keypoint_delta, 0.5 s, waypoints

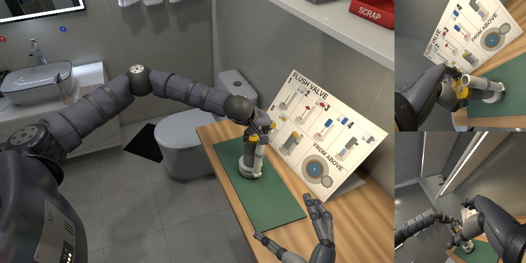R 133 470 249, -40 5 92, 82 -43 38, 96, tips 15 -12 123, 21 106 124, 4 106 125, -13 107 122, -28 104 102. L 150 626 637, -14 96 25, -86 1 -50, 49, tips 12 -13 124, 25 -77 125, 9 -77 124, -10 -43 56, -22 -42 51. Camera 819, -5 68 73, 100 7 0

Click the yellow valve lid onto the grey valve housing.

R499500500 L500504499511499508486500492t507449478i497525493m497525491r499500500l501500500
